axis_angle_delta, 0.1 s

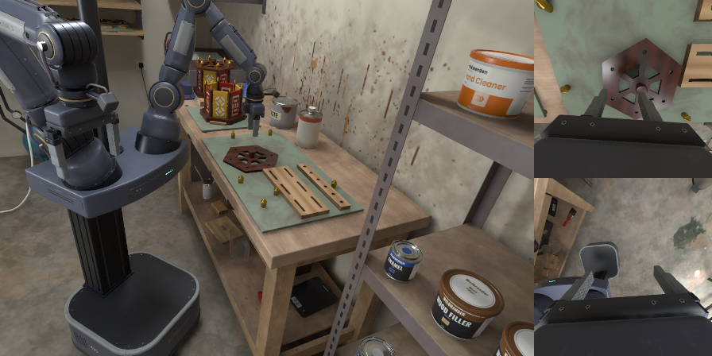R 330 -331 1187, 0 0 -100, 0 -100 0, 110. L 309 409 998, 1 1 -100, 72 -69 0, 56. Base. Camera 897 -730 1546, -35 79 -51, 89 45 10

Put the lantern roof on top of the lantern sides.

right position: 0.0 0.0 0.0
left position: 2.1 -3.6 -1.8; rotation: -0.20 0.10 -0.97 4.1
base: 0.0 0.0 0.0
